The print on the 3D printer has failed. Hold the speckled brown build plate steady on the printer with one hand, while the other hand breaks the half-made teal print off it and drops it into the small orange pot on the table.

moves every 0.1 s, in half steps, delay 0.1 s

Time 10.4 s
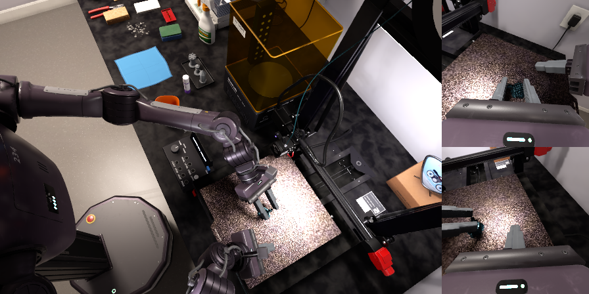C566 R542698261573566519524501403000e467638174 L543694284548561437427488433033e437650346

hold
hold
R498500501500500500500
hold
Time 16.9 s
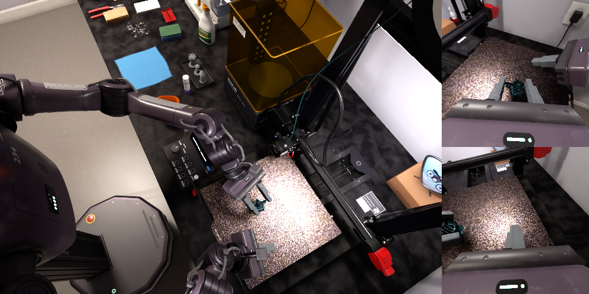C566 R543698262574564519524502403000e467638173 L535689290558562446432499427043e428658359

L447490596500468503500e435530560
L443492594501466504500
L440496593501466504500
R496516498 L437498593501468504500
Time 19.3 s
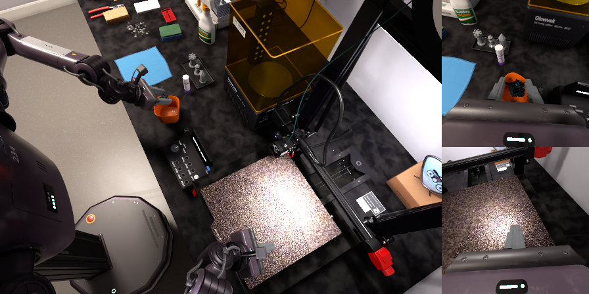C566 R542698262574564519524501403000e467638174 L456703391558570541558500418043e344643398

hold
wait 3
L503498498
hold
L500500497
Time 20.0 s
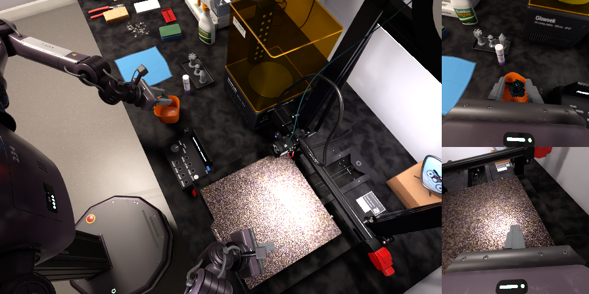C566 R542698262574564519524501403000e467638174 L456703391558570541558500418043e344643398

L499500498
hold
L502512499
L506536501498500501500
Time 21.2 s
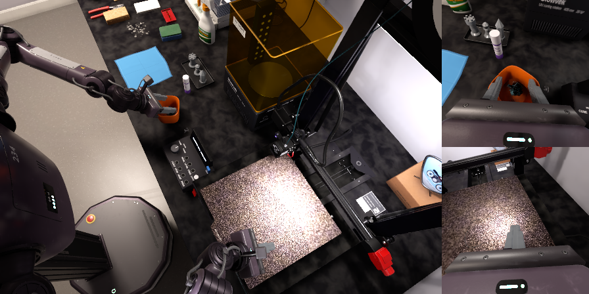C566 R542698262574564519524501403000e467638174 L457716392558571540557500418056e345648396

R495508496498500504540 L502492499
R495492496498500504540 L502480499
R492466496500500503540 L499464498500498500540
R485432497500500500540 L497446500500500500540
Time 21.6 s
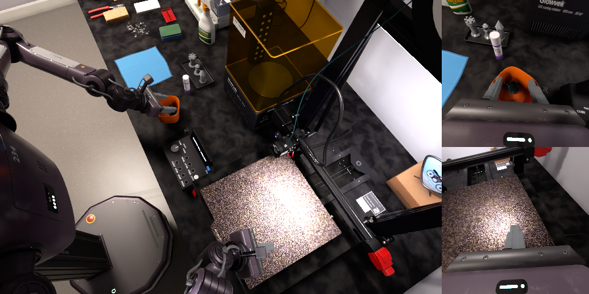C566 R542698262573565519524501403000e467638174 L457714392558571540557500418056e345647396

R472418496500500500540 L497436500500500500540
R465420494500500500540 L497436500500500500540e508504501
R468434491500500500540 L499446498500500500540
R477454493500500500540 L499464498500500500530
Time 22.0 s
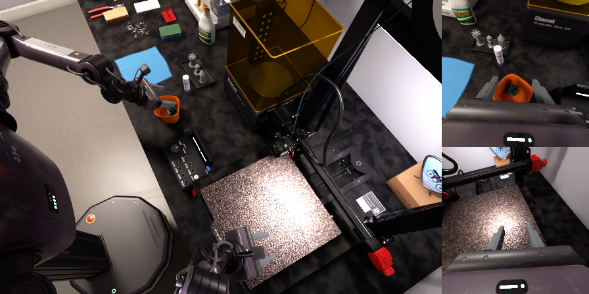C566 R537682261573565519524501403054e467633172 L457701392558571540557500418080e345645398

R486474495498500501540 L500478500
R493488498498500501528
R497498500500500500500
R497500500 L497500500
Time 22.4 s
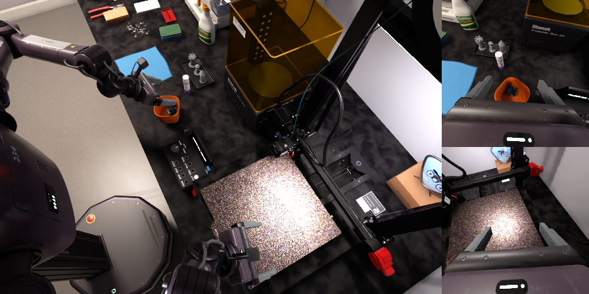C566 R534675260573566519524501403110e468631172 L458696391558571540557500418107e346645398

hold
hold
hold
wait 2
L496500501
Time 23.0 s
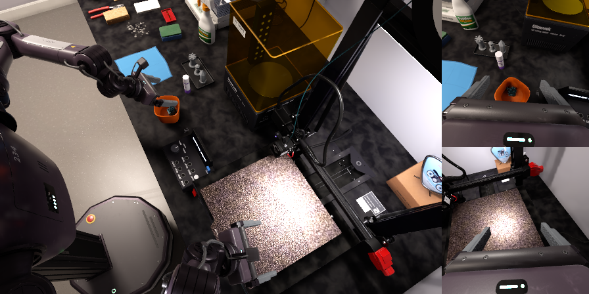C566 R534676260573566519524501403110e468631172 L458696392558571540557500418110e346645398

hold
hold
hold
hold
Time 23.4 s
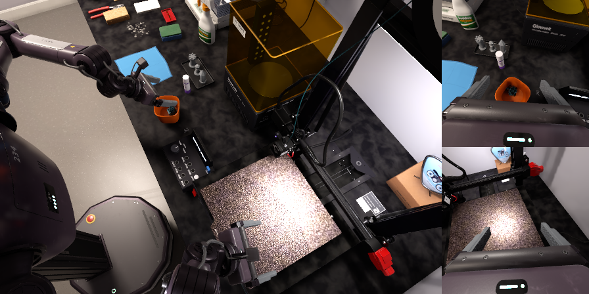C566 R534676260573566519524501403110e468631172 L457696392558571540557500418110e346645398

R499500498
hold
hold
hold
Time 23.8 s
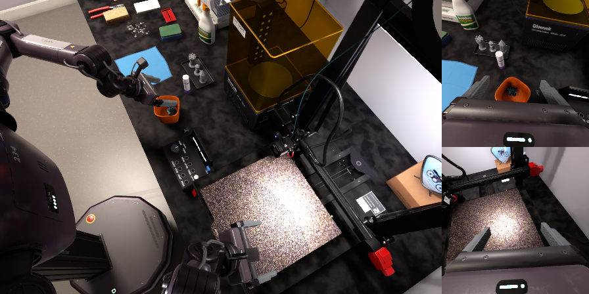C566 R534676260573566519524501403110e467631172 L457696392558571540557500418110e346645398

hold
hold
hold
hold
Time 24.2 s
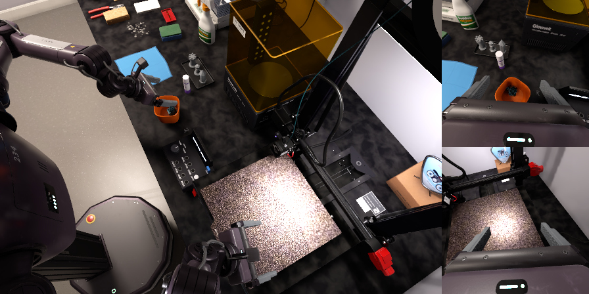C566 R534676260573566519524501403110e467631172 L457696392558571540557500418110e346645398

done
